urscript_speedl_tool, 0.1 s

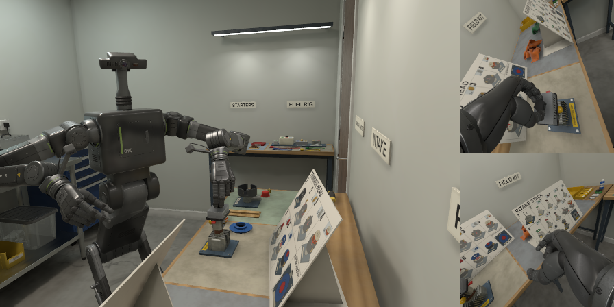R -338 320 794, 79 57 21, 25 1 -97, 28, tips 15 17 124, 15 77 125, 6 44 74, -10 40 66, -21 39 59. L -52 372 1004, -2 100 -1, -16 1 99, 21, tips 15 -29 124, 23 -65 125, 6 -66 125, -10 -40 60, -21 -39 54. Base. Camera 1420, -1 20 98, 100 3 0

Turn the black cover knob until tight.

speedl(in_tool([0.000, 0.000, 0.000, 0.00, 0.00, 0.00]), a=5) # right
rq_move(180) # right
set_thumb([0.000, 0.000, 0.000]) # right
set_index([0.000, 0.000, 0.000]) # right
set_middle([0.000, 0.000, 0.000]) # right
set_ring([0.000, 0.000, 0.000]) # right
set_little([0.000, 0.000, 0.000]) # right
speedl(in_tool([0.000, 0.000, 0.000, -0.01, -0.04, 1.65]), a=5) # left
rq_move(238) # left
set_thumb([0.000, 0.000, 0.000]) # left
set_index([0.000, 0.000, 0.000]) # left
set_middle([0.000, 0.000, 0.000]) # left
set_ring([0.000, 0.000, 0.000]) # left
set_little([0.000, 0.000, 0.000]) # left
set_base([0.000, 0.000, 0.00])
